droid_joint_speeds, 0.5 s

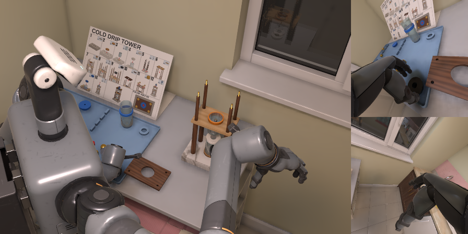R joints 79 94 -65 133 75 -69 64, 542 -224 1338, 0 0 -100, 100 0 0, 96, tips 17 -13 122, 29 106 123, 6 107 125, -18 107 121. L joints -28 24 -27 100 -26 -80 121, 277 351 829, 1 0 -100, -7 -100 0, 60, tips 17 -9 124, 27 -85 125, 6 -85 125, -13 -40 67. Torso joints 867. Base. Camera -14 -780 2315, 30 62 -72, 91 -40 3

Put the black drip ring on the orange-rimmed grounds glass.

[0.00, 0.00, 0.00, 0.00, 0.00, 0.00, 0.00, 0.00, 0.000, 0.000, 0.000, 0.000, 0.000, 0.000, 0.000, 0.000, 0.000, 0.000, 0.000, 0.000, 0.05, -0.03, -0.03, -0.17, -0.02, 0.09, 0.05, 0.37, 0.000, 0.000, 0.000, 0.000, 0.000, 0.000, 0.000, 0.000, 0.000, 0.000, 0.000, 0.000, 0.000, 0.000, 0.000, 0.000]
